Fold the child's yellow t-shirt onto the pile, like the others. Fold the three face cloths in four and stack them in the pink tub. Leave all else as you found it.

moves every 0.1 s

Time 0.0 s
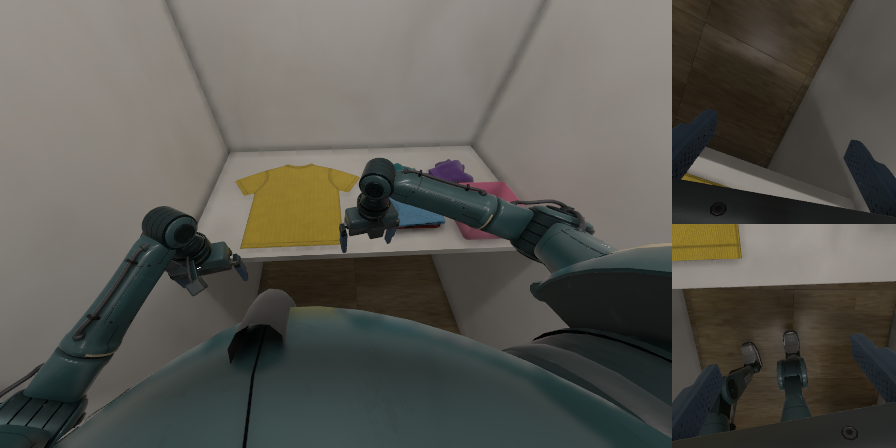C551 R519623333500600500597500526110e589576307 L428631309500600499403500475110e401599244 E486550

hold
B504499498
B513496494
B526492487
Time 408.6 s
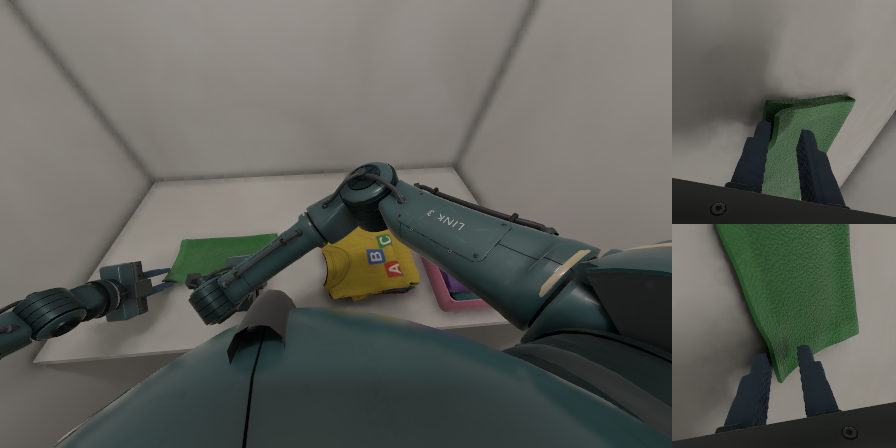C551 R450633318497577564490436576024e513560312 L392633313509575566486436575024e367554216 E486550

R502495483 L501495483
R502491483500501500503 L501491485499500500503
R502484487498505502500e498493501 L501485491497505502500
R503478492497509505504e502491504 L501478499496510504505
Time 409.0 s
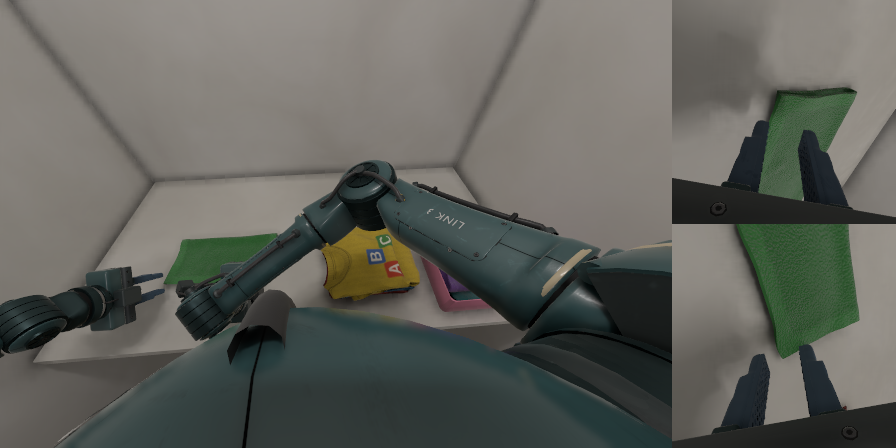C551 R451627312499578563495437577030e512559312 L392628309510577563490437577029e367549212 E486550

R504476496496512506500e506492506 L501476503495513505500
R504477496495513506503 L502477504494514505503
R503479496495513506500 L502479505494514505500
R502482496496512506500 L501482506495513505503
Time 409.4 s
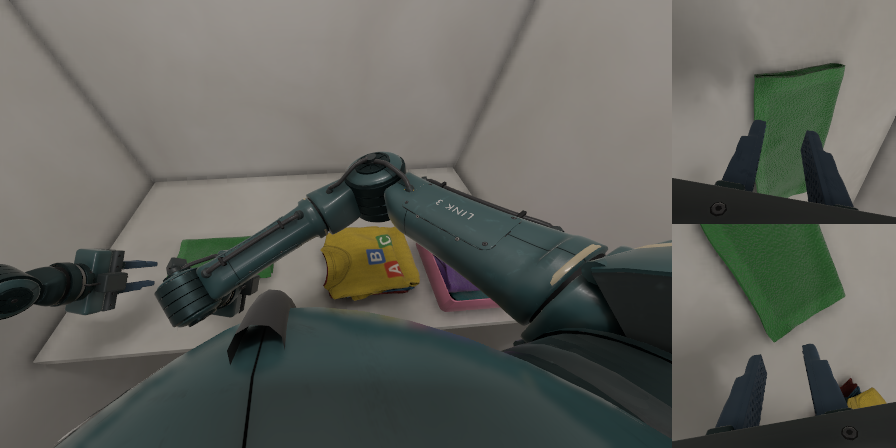C551 R452618310502582557515443581033e515556314 L393618310516583554511444582035e366546212 E486550

R501486497496512506500 L501486507495513505500
R501490498496512506506 L502490507494513505503
R501493499496513506500 L503493509494514505500
R500496499495514507503 L506495511494515506503
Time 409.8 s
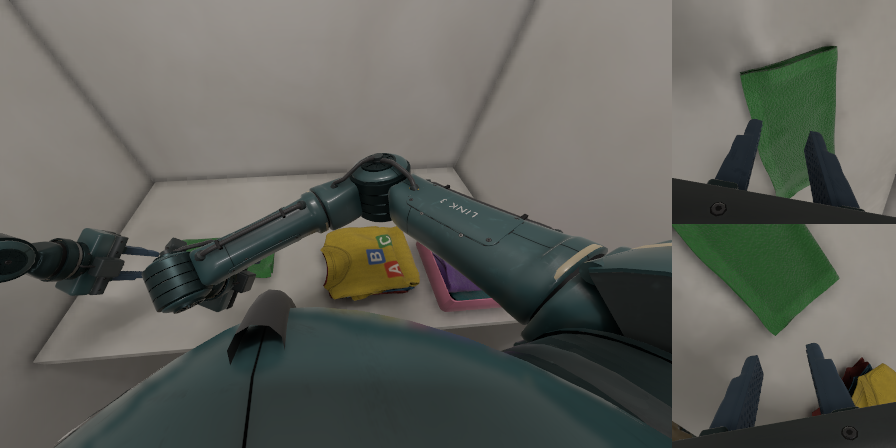C551 R452614309505586552535450579042e516557314 L394614314520588543531453582041e366548218 E486550

R499497499495514507500 L509496515494516506500
R499497499495514507503 L512497518494516506503e503509532
R498497499495514508500 L516498520494515506500
R498498500495515508503 L519497522494515506503
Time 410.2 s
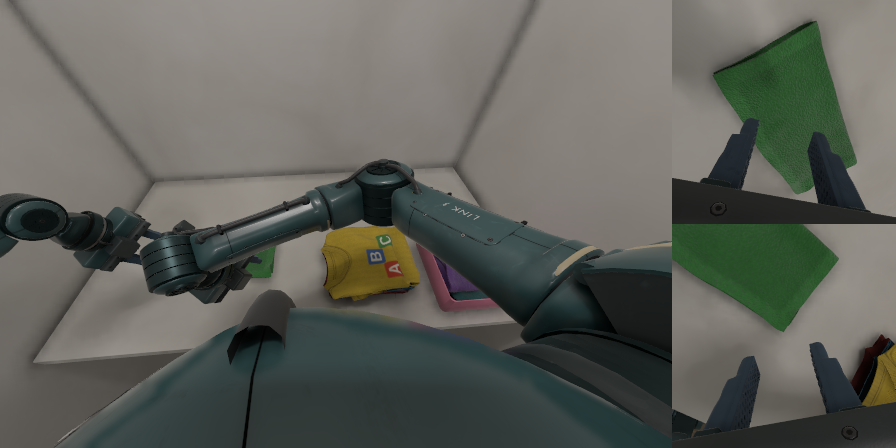C551 R452612308505590544556461573048e518560315 L400613322521593530554463576047e367552231 E486550

R498499500495515507500 L522498522493516506500
R498499501495514507503e504503501 L523498521493515506504
R497499500495514507500 L524499519494515506500
R497498500495514507503 L524499517494515506503
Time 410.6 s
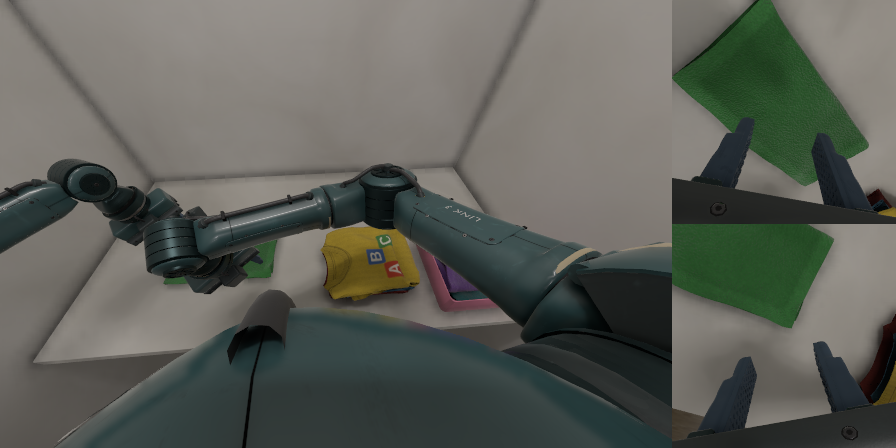C551 R451612308504593535575473561054e519562314 L410612330518597516573476564054e373556249 E486550

R497499500495514508500 L525499514494516506500
R498500501495514508500 L524499511494515506500
R498502501495512506500 L525501508495513505500
R498502502496510505500 L525502506496511504500
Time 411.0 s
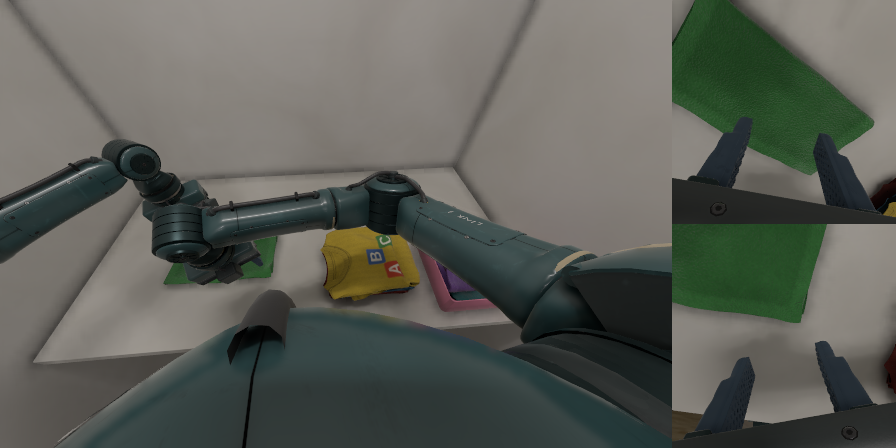C551 R450612309501596528587485547054e521565314 L420612335513599505586487549054e380556263 E486550

R498503502497510505500 L525504504496510504500
R498505502497510505500 L527504505496510504500
R497506502497509505500 L528506505496510504500e520498523
R497507503497509505500 L529507504495511504500
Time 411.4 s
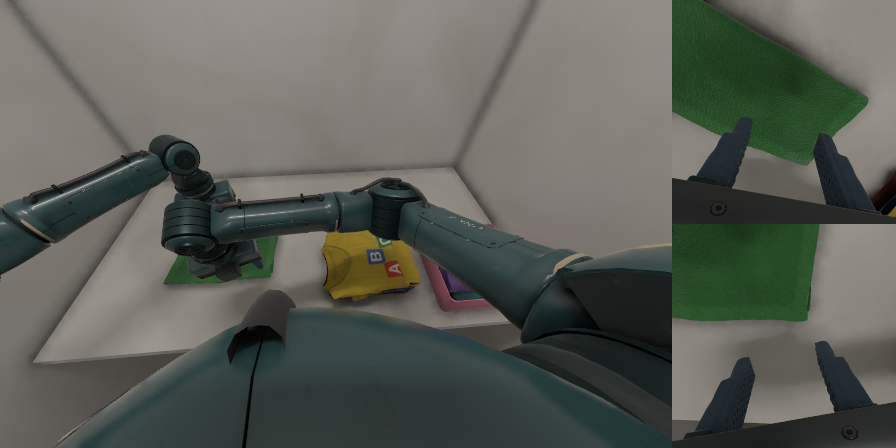C551 R449614310497597523594494535054e523568314 L432614337507600497593495536054e388556273 E486550

R498508504497509505500 L530508504496510504500
R498508504497509504500 L529508503496509503500
R499505502498506503500 L518505501498506502500
R499502500499502501500
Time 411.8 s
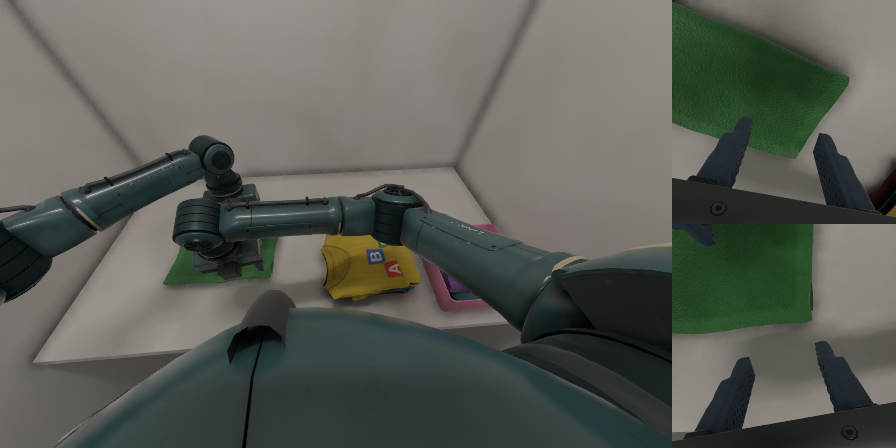C551 R448617311495598520597500524054e524571313 L441617338502600492597500525054e397557280 E486550

L500500500
hold
hold
hold
B500502499
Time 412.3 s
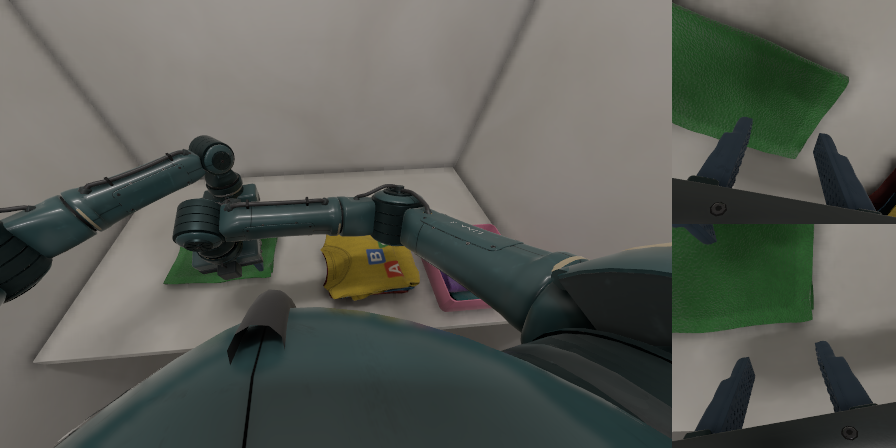C551 R448617311495598520597500525054e524571313 L441617338502600492597500525054e397557280 E486550

B501506497
B503512493
B505519490
B506525487
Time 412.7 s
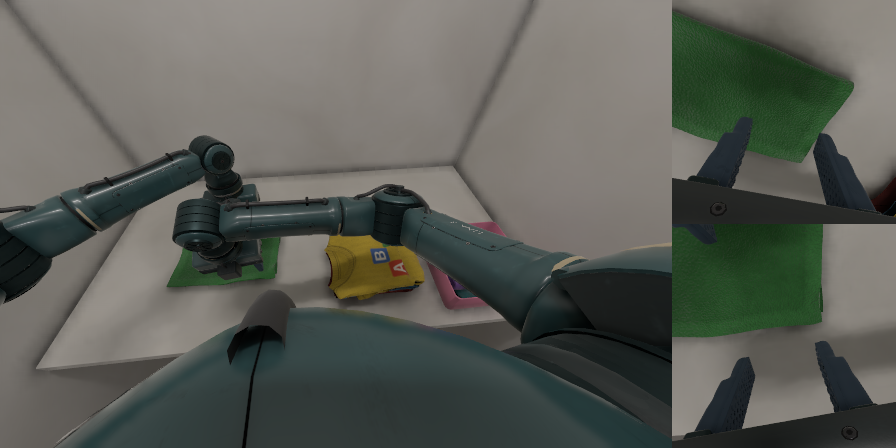C551 R448617311495598520597500525054e525571313 L441617338502600492597500525054e398557280 E486550

B506529485
B507532483
B508535481
B509535481
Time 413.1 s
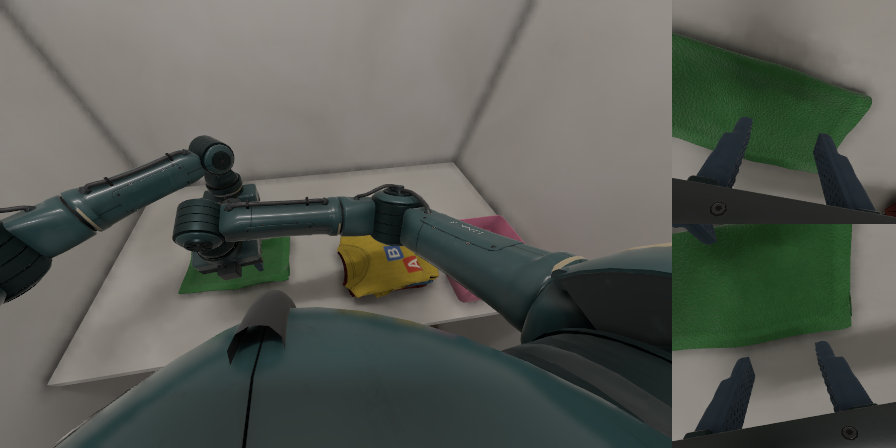C551 R448617311495598520597500525054e526571313 L441617338502600492597500525054e399557280 E486550

B508534482
B507532483
B507529484
B506525486
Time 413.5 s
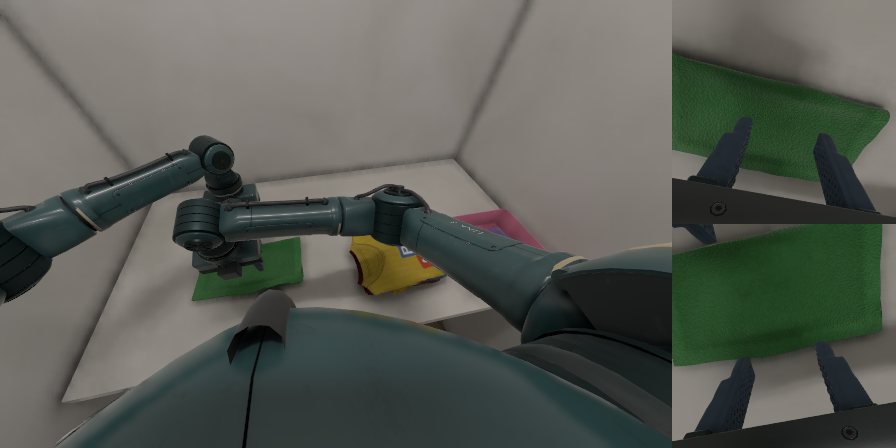C551 R448617311495598520597500525054e525571313 L441617338502600492597500525054e399557280 E486550

B505520489
B503513493
B501506497
hold
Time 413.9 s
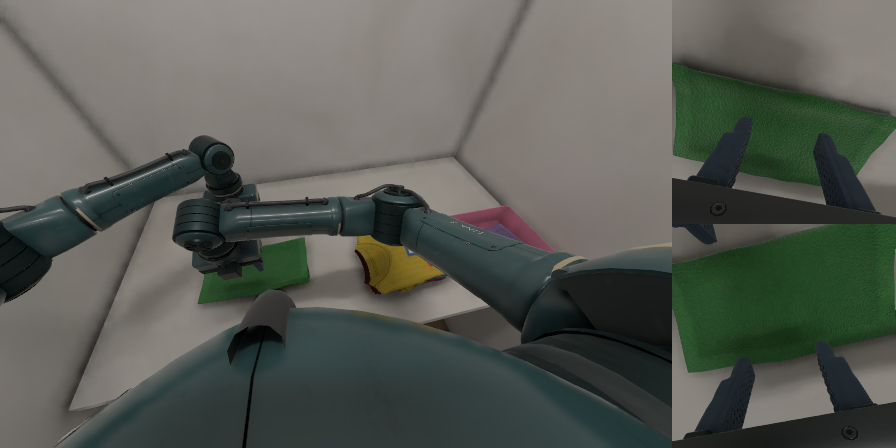C551 R448617311495598520597500525054e524571313 L441617338502600492597500525054e397557280 E486550

hold
hold
hold
R499509501500501500500 L501509499500501500500
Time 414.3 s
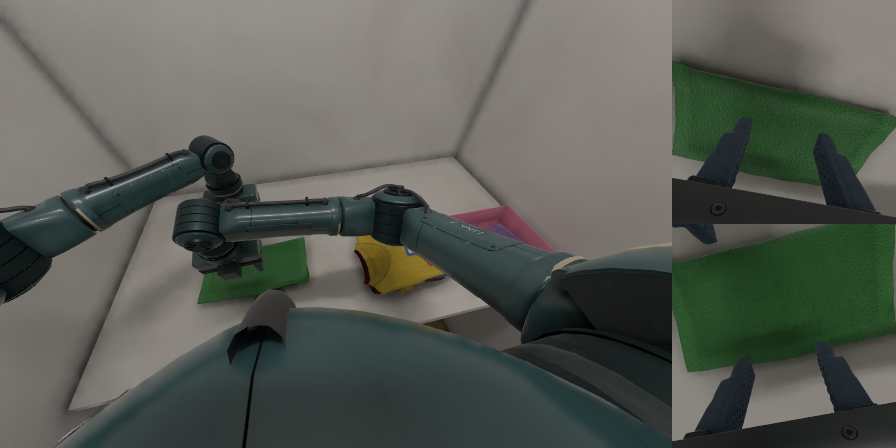C551 R448617311495598520597500525054e524571313 L441617338502600492597500525054e397557280 E486550

R499519502500502500500 L501518497500502500500
R498522503500502500500 L501522497500502500500
R498520503500502500500 L501521498500502500500
R499518502500502500500 L502519498500502500500
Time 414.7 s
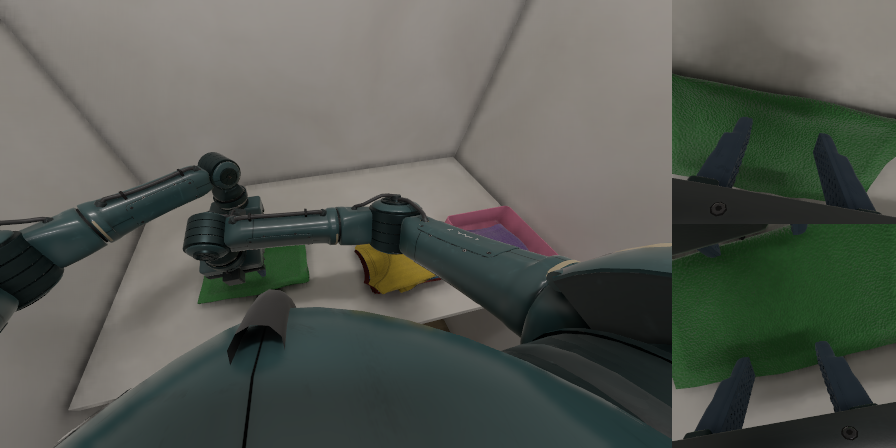C551 R447626312496598520598500522054e524575311 L442626337502600492598500522054e398561280 E486550

R500517502500502500500 L501517498500502500500
R500515502 L500515499
R500514501 L500514500
R500513501 L500513500
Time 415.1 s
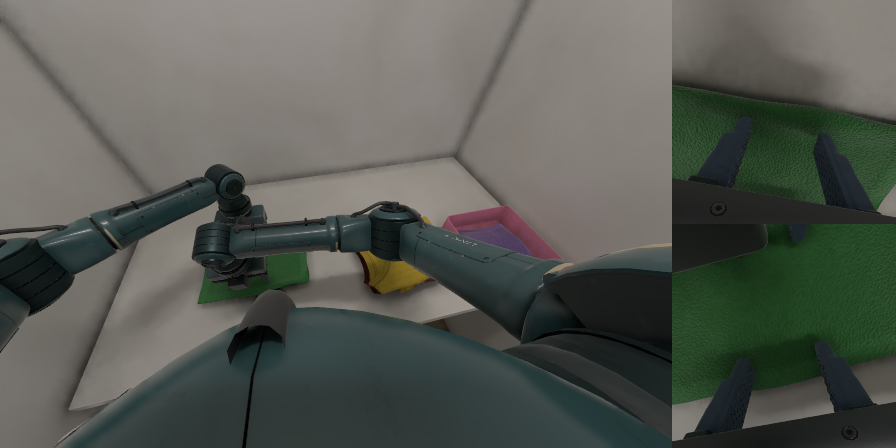C551 R447632313496598520598500520054e524577309 L442632336502600492598500521054e399564279 E486550

R500512501 L500513499
R499511501 L500512500
R499510501 L500510500
R500509500 L500509500
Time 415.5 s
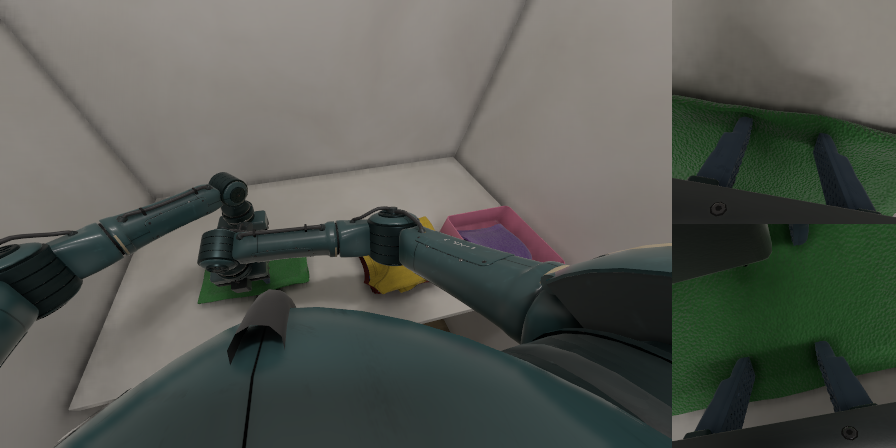C551 R447637313496598520598500520054e524579308 L442637336502600492598500521054e401566279 E486550

R500507500 L500508500
R500505500
L501506499499500500500
hold
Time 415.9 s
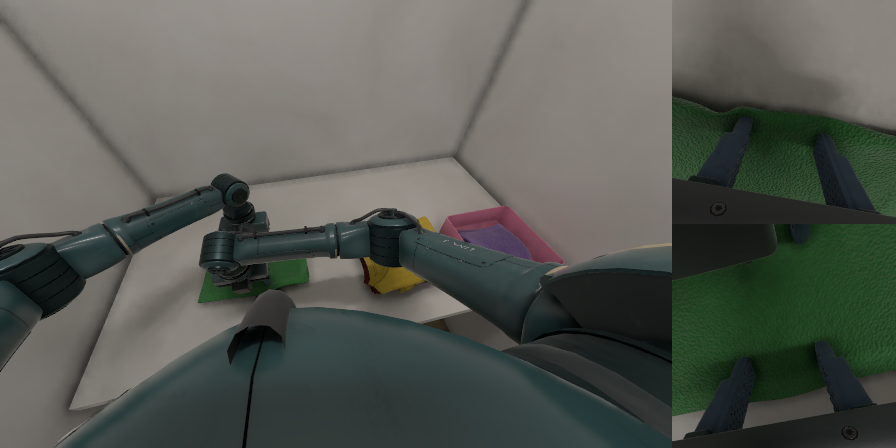C551 R446638313496598521598500521053e524580308 L442637337501600492598501521054e401567280 E486550

hold
hold
hold
R500503500500500500495 L498502500500500499495
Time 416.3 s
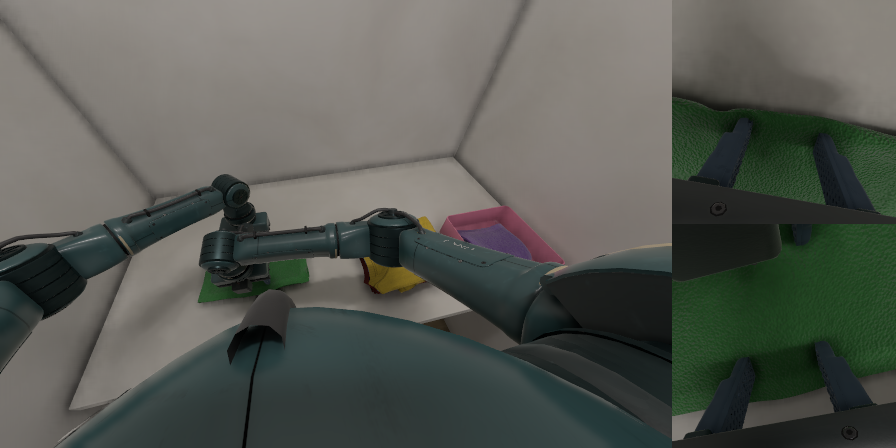C551 R446637313496598521598500521053e524580308 L442638336501600492598500521054e401567280 E486550

R500503500500500500490 L498501500500500500490
hold
hold
hold
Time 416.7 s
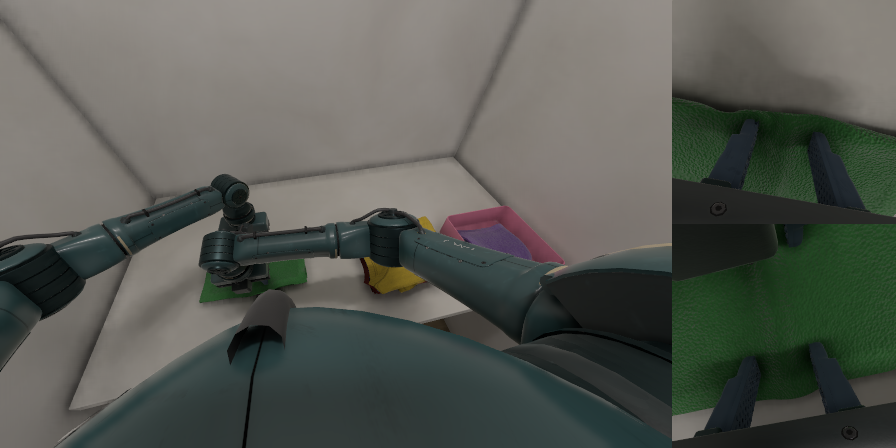C551 R446637313495598521598500521044e524580308 L442638336501600492598500521044e401567279 E486550

R501503500500500500495 L500501500499500499495
hold
L500502500500500500500
R501503500499500499500
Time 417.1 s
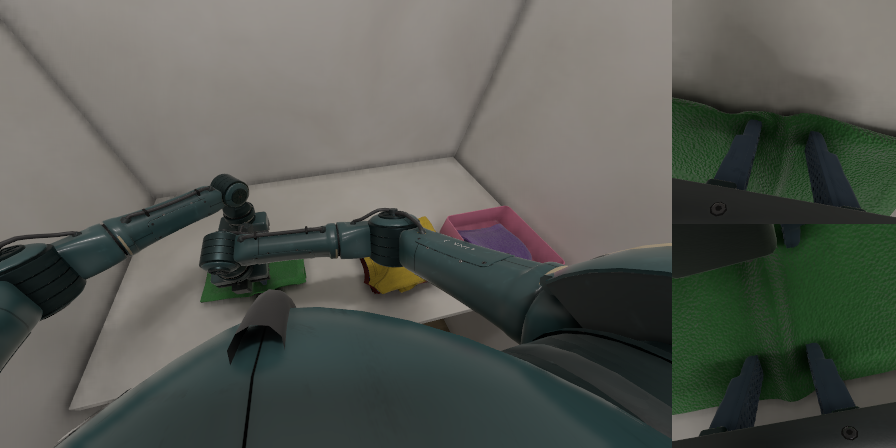C551 R446637313495598521598501521039e524580308 L442638336502600492598500520039e401567280 E486550

hold
hold
hold
R501503500500500500495 L499501500500500500495
hold
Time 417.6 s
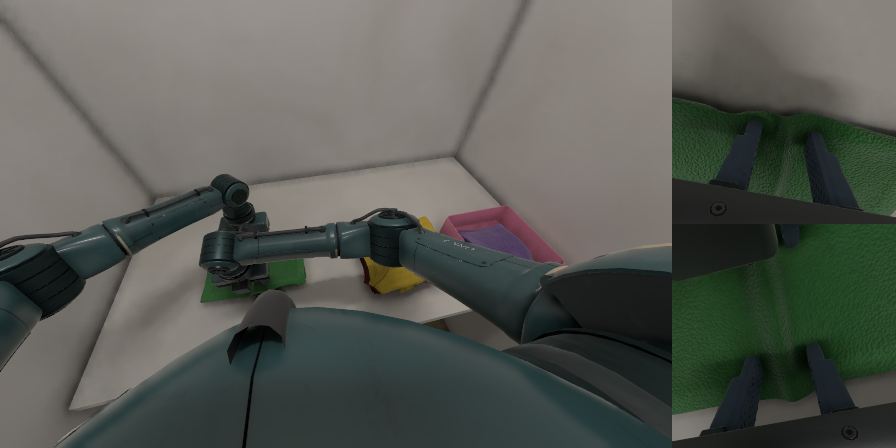C551 R446637313495598520598501521034e524580308 L442638336501600492598500520035e401567279 E486550

hold
hold
R501503501500501499495 L500501500500500500495
hold
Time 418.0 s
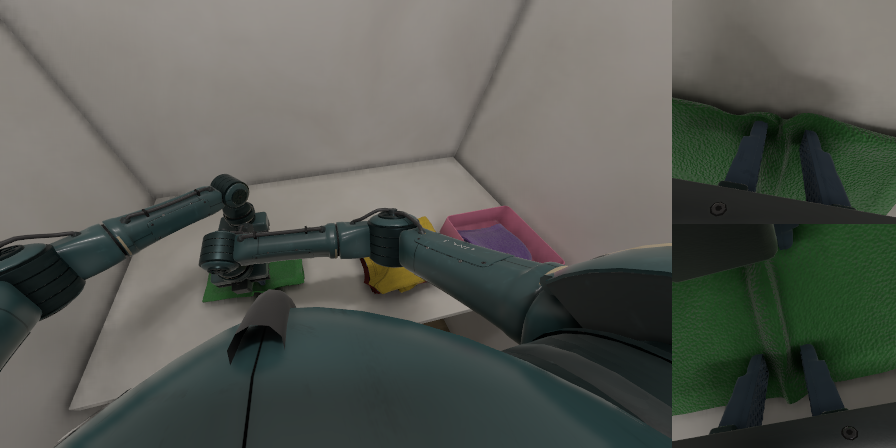C551 R446637313495598521598500520029e524580308 L442638336501600492598500520030e401567279 E486550

L500501500499500500497
R501502500
R501502500500500500494 L499501500500500500497
hold
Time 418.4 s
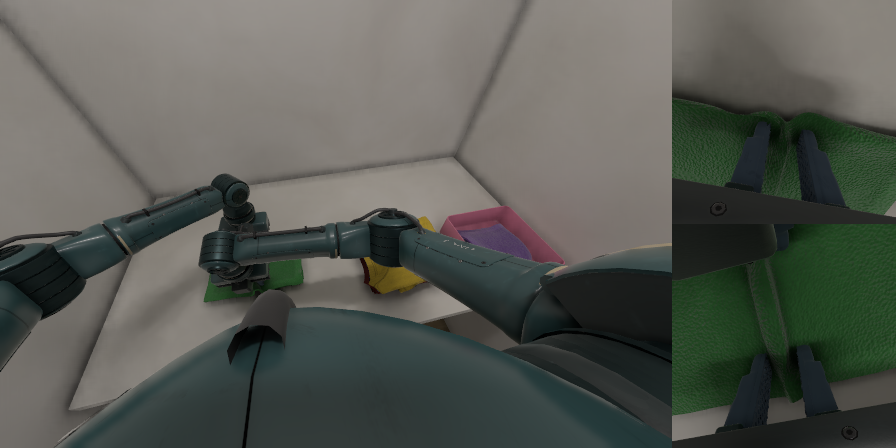C551 R447637313495598521598500520024e524580308 L442638336501600492598500520025e401567280 E486550

hold
hold
R501503500499500499495 L500501500500500499495
hold
R501502500500500500500 L500501500500500500497
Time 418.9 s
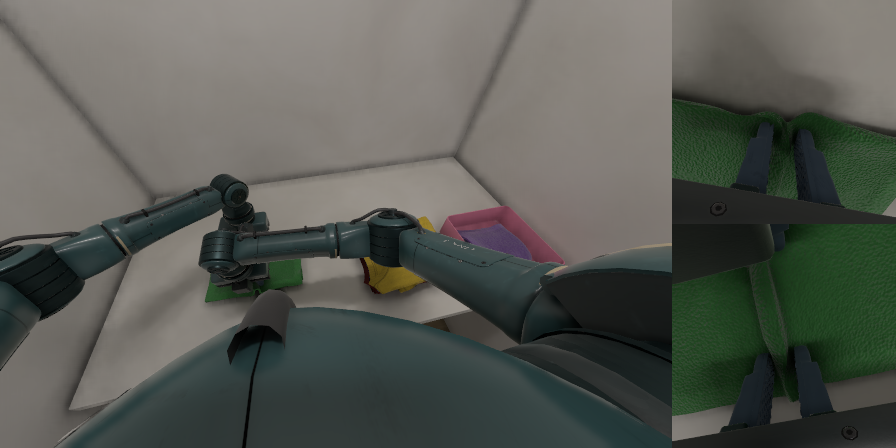C551 R447637313496598520598500520019e524580308 L442638336502600492598500520020e401567279 E486550

hold
R501503500500500500494 L500501500500500500497
hold
hold
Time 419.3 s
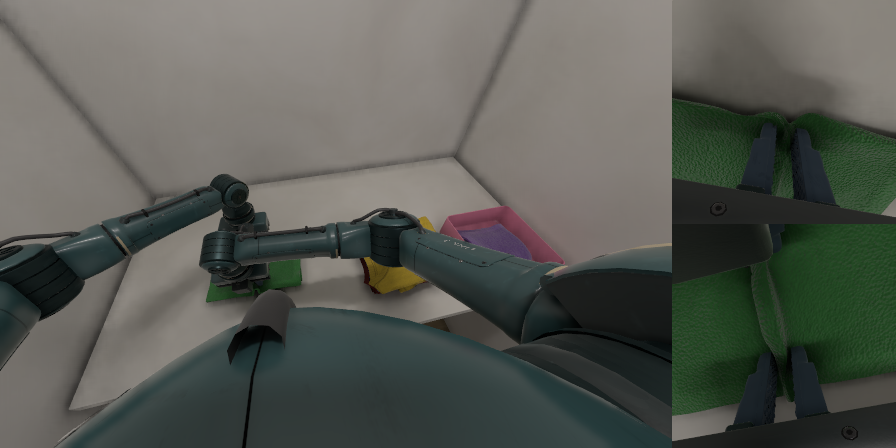C551 R447637313495598521598501521015e524580308 L442637336502600492598500520015e401567279 E486550

hold
R501502500499500499493 L500501501499500500493
R501502500499500499493 L500501501499500500493
R500503500500500500495 L500501501500500500495
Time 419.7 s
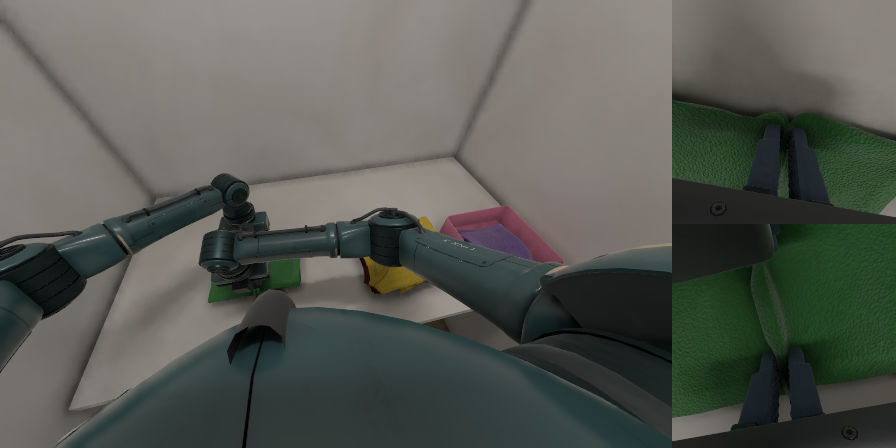C551 R447637313496598520598500521010e524580308 L442638336501600491598500520009e401567280 E486550

R500503499500500500495 L500501500501500500495
hold
L499501501
hold
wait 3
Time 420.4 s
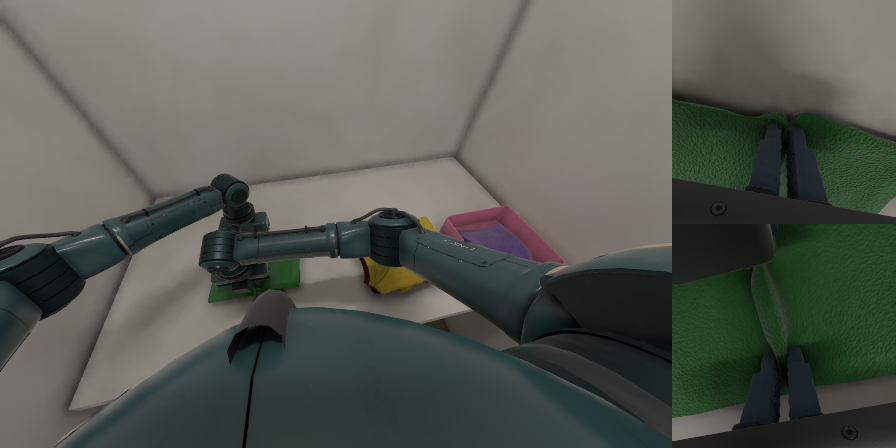C551 R447637313496598521598500520008e524580308 L442637336501600492598500520007e401567279 E486550

R500498499e500496503 L499496500
R500494499 L499492500
R500490499 L500488501
R500487499 L500486500
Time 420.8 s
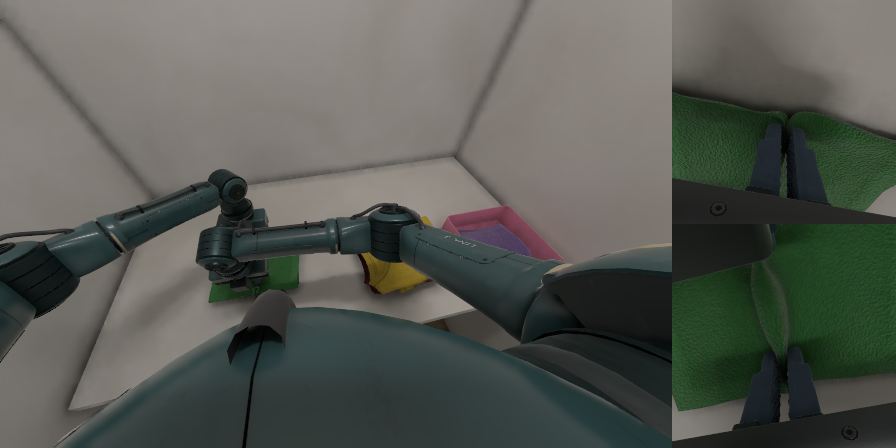C551 R447634313496598520598500520008e524578309 L442634336501600492598500520007e400566279 E486550

R500484500 L500484500
R500483500 L500484501
R500482500 L500482501
R500481500 L500481500e496488502
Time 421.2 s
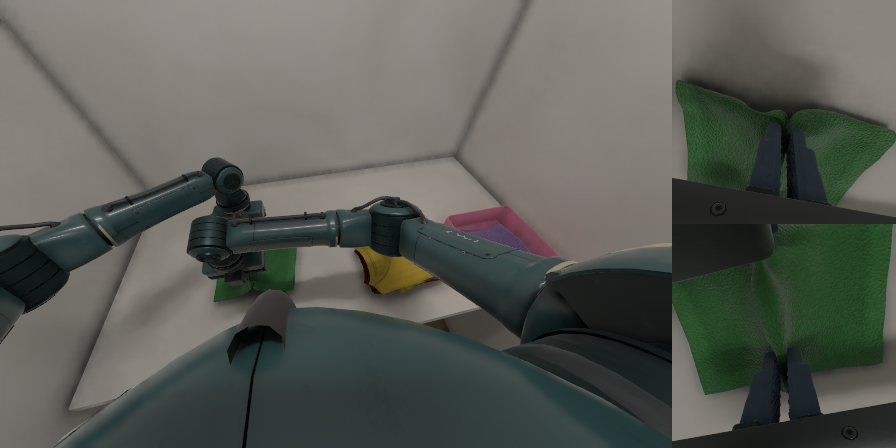C551 R447627313496598520598500520008e524576310 L442628336501600492598500520007e399563279 E486550

R500478500 L500478500
R500476499 L500476500
R500475499 L500475500
R500474500 L500474500
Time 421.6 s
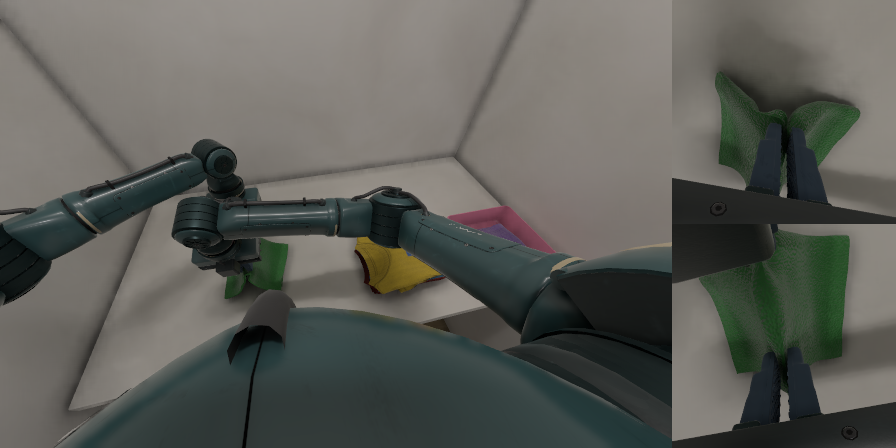C551 R447616313496598521598500520008e523572312 L442616336501600492598500520007e397558280 E486550

R500473500 L500473501
R500474499e497486505 L500474500
R500475500e497485505 L499475500
R500476500e498481507 L500476500
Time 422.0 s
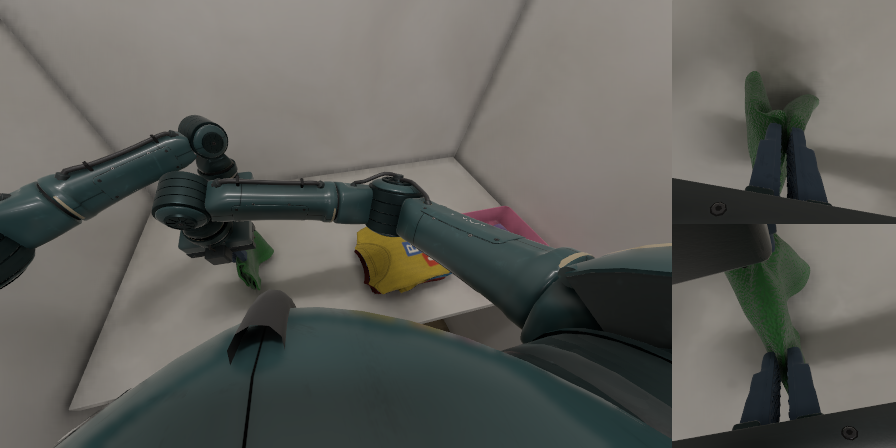C551 R447605313496598521598500520008e522567314 L442605336501600492598500520007e396553281 E486550

R500476500e499478508 L501477501
R501478500e501475509 L502478501
R503479501e503475509 L503479501
R505479502e505474509 L505479502
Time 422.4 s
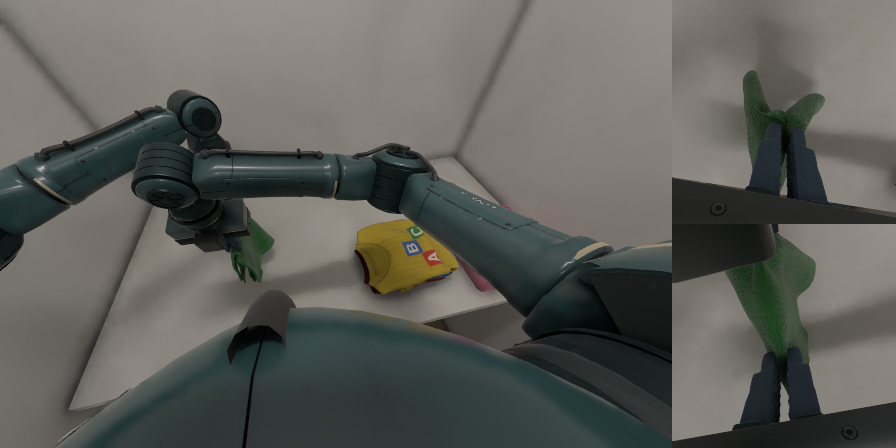C551 R448596313496598521598500520008e522556318 L443596336501600492598500520007e396548282 E486550

R506479503e506475508 L506480503
R507480503e506481506 L507481503
R508481503e508481506 L508481504
R509481503e509479506 L509481504
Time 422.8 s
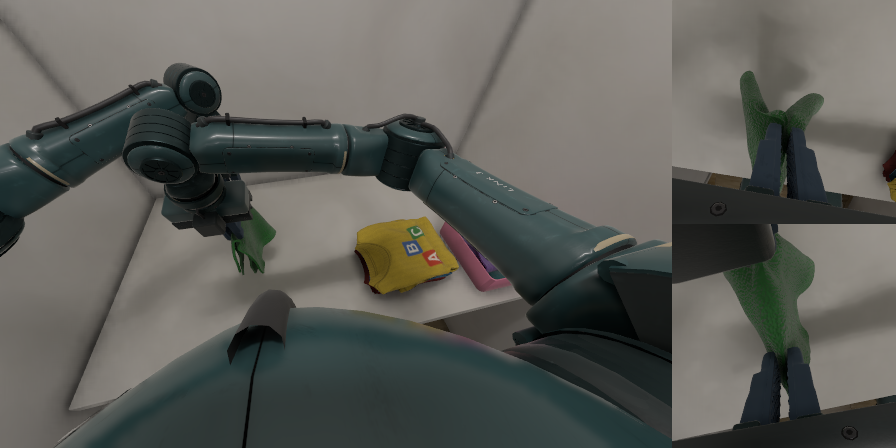C551 R451587315496598521598500520008e525547321 L446587338501600492598500520007e399544284 E486550

R509481504e509483505 L509481504
R508483503e510485504 L509483504e508485507
R505489502e507487503 L505490503
R502496501 L502497501
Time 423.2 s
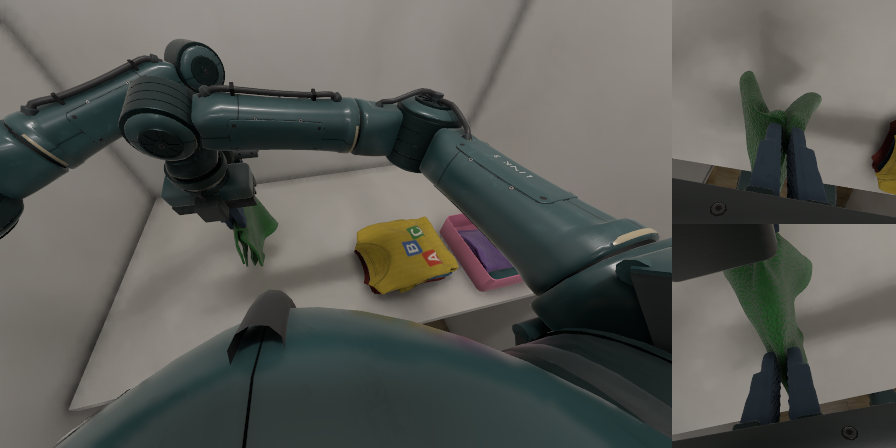C551 R454581316496598521598500520008e528540323 L449581339501600492598500520007e401539286 E486550

hold
R500500500
hold
hold
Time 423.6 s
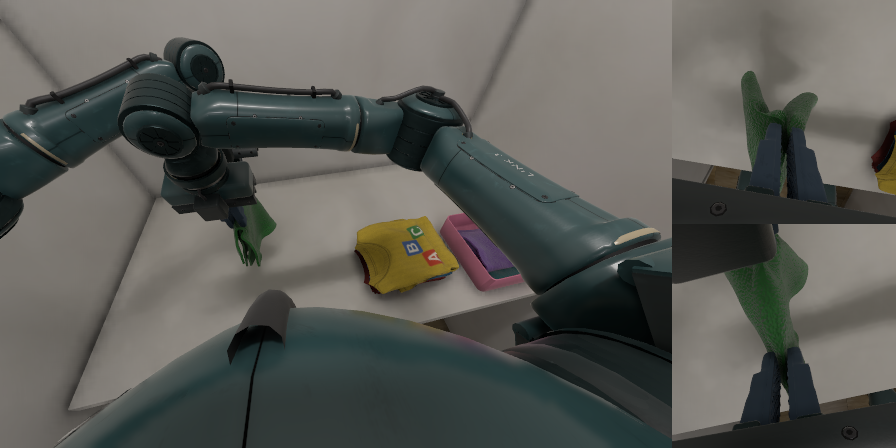C551 R454581316496598521598500520008e528539323 L449581339501600492598500520007e402539286 E486550

hold
R500501499
hold
R500500499
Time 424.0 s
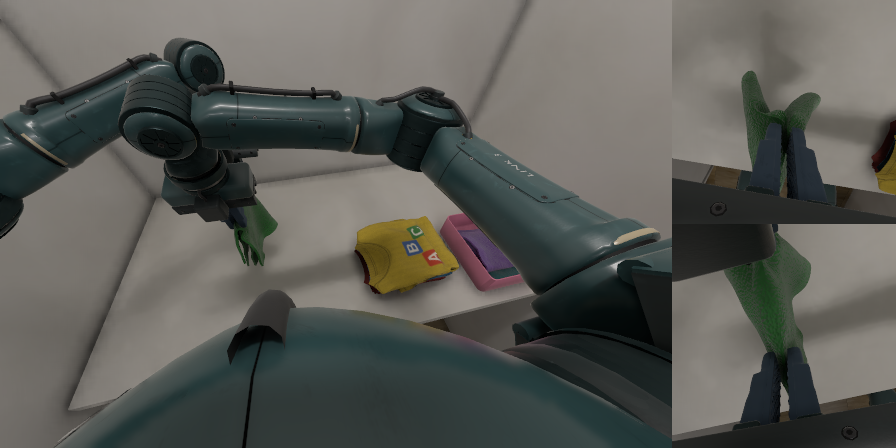C551 R454581316496598521598500520008e528540323 L449581339501600492598500520007e402539286 E486550

hold
hold
hold
hold
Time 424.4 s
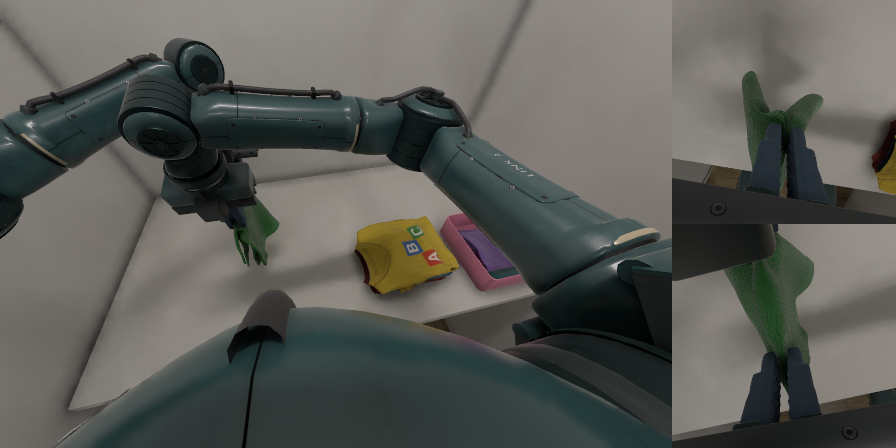C551 R454581316496598521598500520008e528540322 L449581339501600492598500520007e402539286 E486550

hold
hold
hold
hold
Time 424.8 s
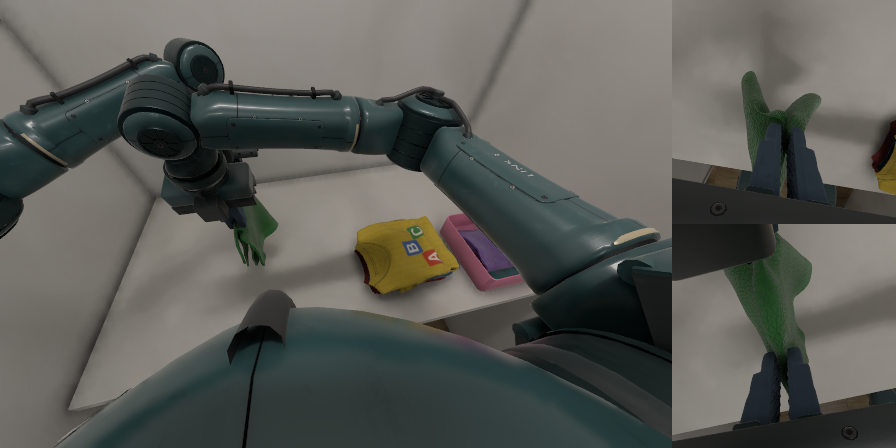C551 R454581316496598521598500520008e528540322 L449581339501600492598500520007e402539286 E486550

hold
hold
B500499497
B499496489
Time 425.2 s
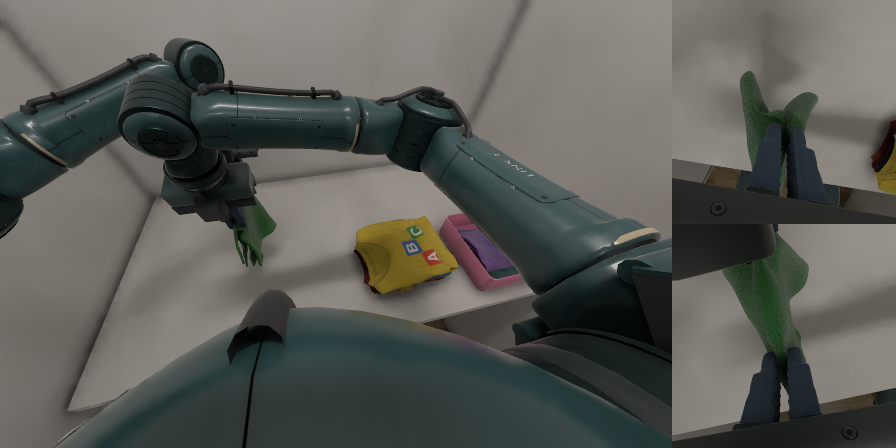C551 R454581316496598521598500520008e528540323 L449581339502600492598500520007e401539286 E486550

B497492476
L502499501500500500500 B495487462
B494483450
B493480440
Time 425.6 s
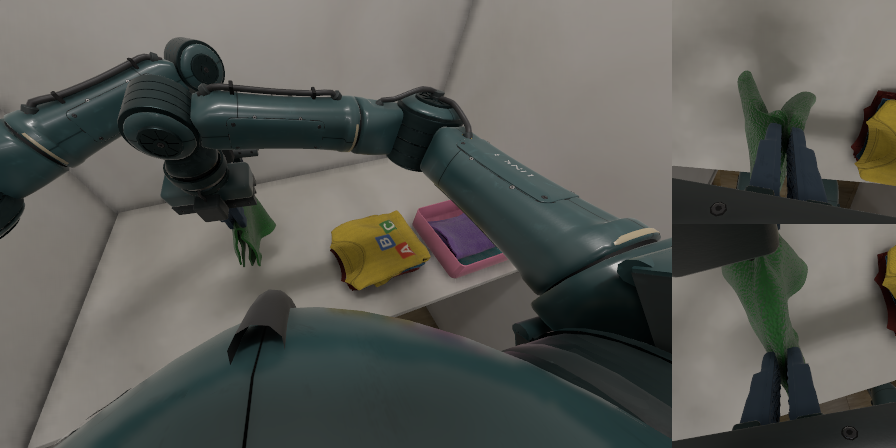C551 R454581316496598521598500521008e525540323 L449581339502600491598500520007e399539284 E486550

L500500500 B492477432
L500500500 B491476427
B490475423
B490475424
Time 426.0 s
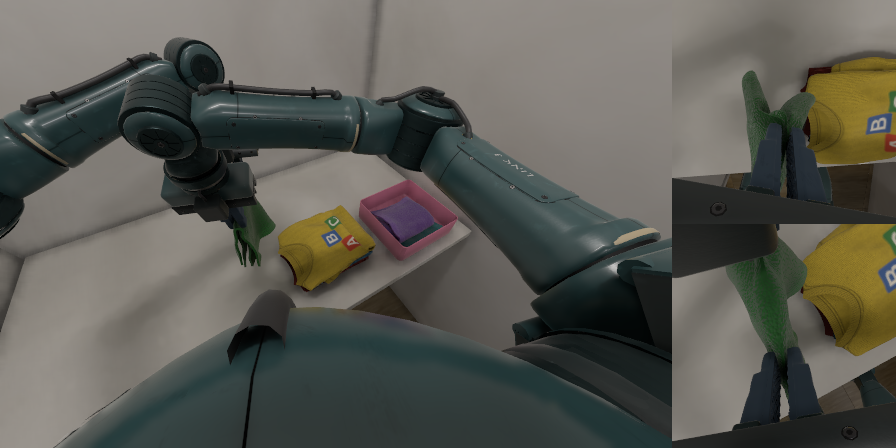C551 R454581316496598521598500521008e524540323 L449581339502600491598500520007e398539283 E486550

B490476427
B491477431
B493480440
B494483450
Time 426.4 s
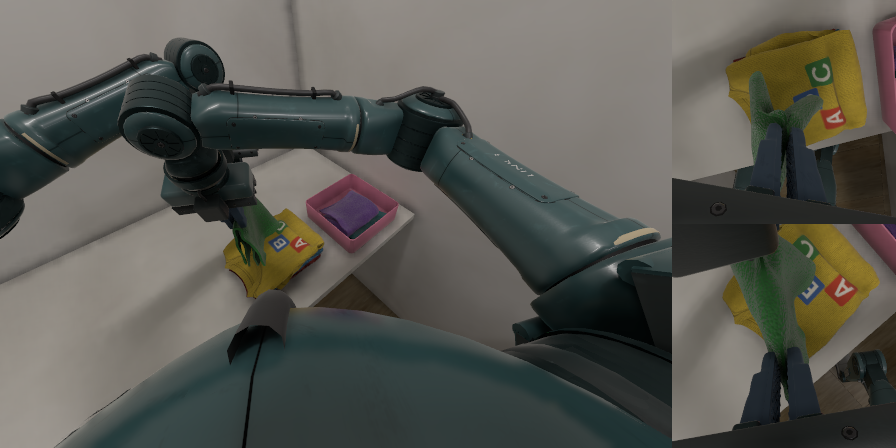C551 R454581316496598521598500521008e525540323 L449581339501600491598500520007e399539285 E486550

B495488462
B497492474
B499496487
hold
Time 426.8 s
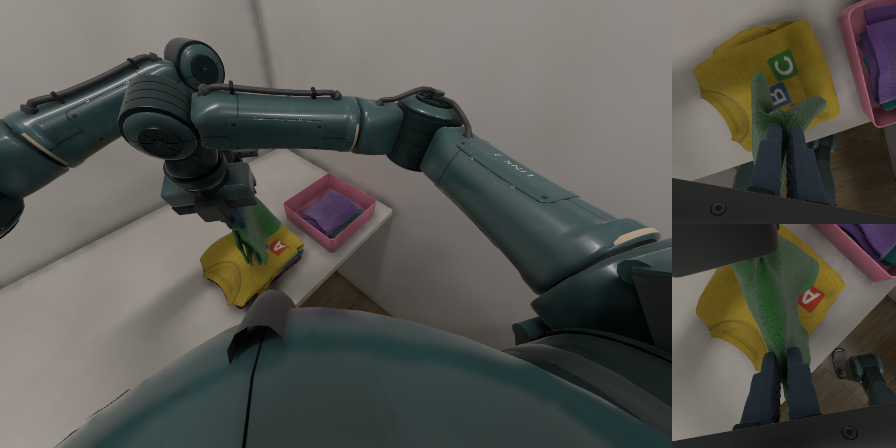C551 R454581316496598521598500521008e528540323 L449581339501600491598500520007e401539286 E486550

hold
hold
hold
hold
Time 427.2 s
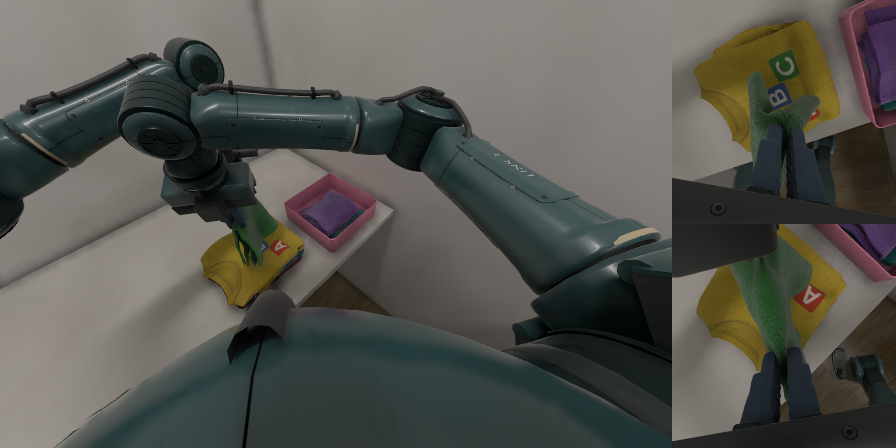C551 R454581316496598521598499521008e528540322 L449581339502600491598500520007e402539286 E486550

R500500500500500500500 L500500500500500500500
hold
hold
hold
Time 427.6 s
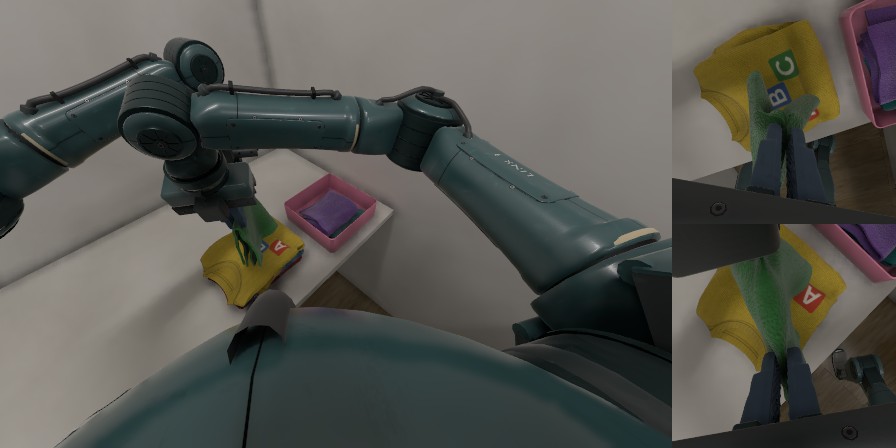C551 R454581316496598521598499521008e528540322 L449581339502600491598500521007e402539286 E486550

hold
hold
hold
hold
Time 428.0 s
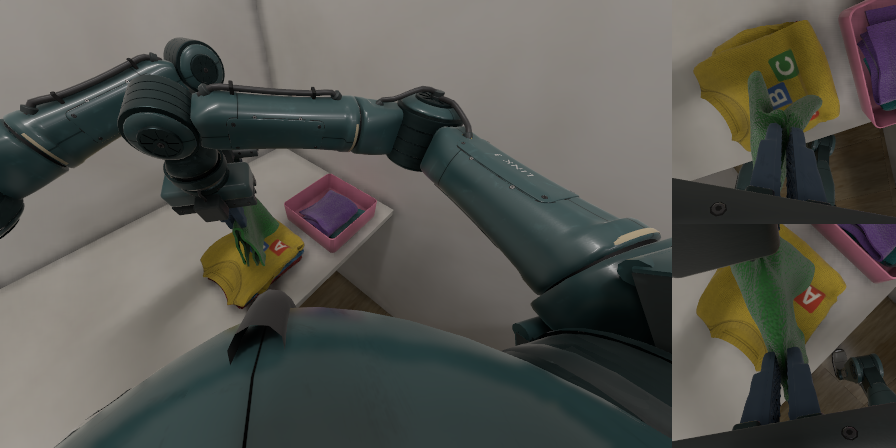C551 R454581316496598521598499521008e528540323 L449581339502600491598500521007e402539286 E486550

hold
hold
hold
hold
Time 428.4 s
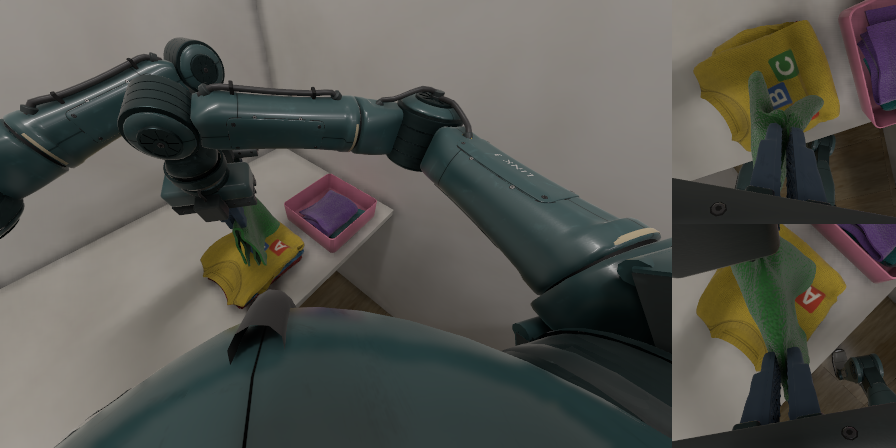C551 R454581316496598521598499521008e528540322 L449581339502600491598500521007e402539286 E486550

hold
hold
hold
hold
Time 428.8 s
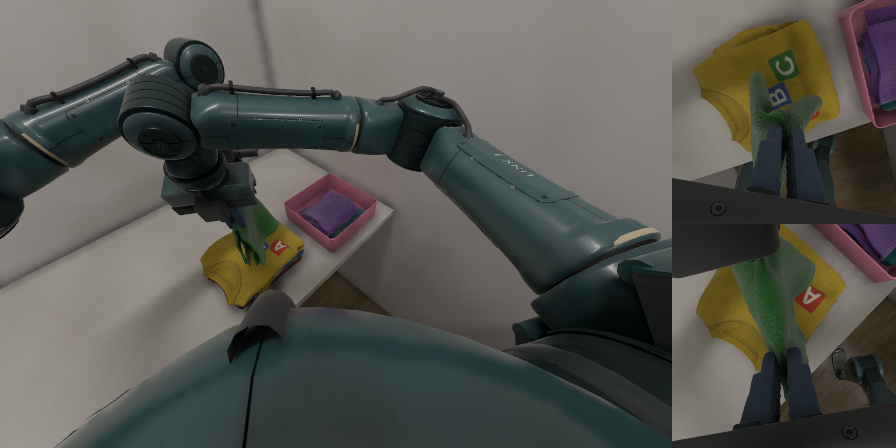C551 R454581316496598521598499521008e528540322 L449581339502600491598500521007e402539286 E486550

hold
hold
hold
hold
